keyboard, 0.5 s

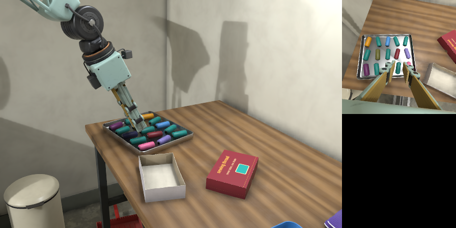R -104 398 895, 37 91 20, 48 0 -88, 30. Base. Camera 484, 0 38 92, 100 -1 0

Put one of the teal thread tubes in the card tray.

> d2 f42
